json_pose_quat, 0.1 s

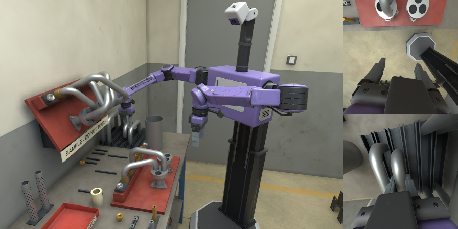R 431 -563 905, -4 5 -100, 66 -75 -7, 27. L 404 71 1051, 0 0 -100, -87 -50 0, 81. Base. Camera 1061 717 1523, -57 -74 -36, -79 61 2
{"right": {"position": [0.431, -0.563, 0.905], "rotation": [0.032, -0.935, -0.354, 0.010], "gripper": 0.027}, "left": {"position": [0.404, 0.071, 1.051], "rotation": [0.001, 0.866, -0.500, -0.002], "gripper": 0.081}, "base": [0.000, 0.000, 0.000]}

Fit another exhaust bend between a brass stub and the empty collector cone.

{"right": {"position": [0.431, -0.562, 0.952], "rotation": [0.033, -0.935, -0.354, 0.011], "gripper": 0.000}}
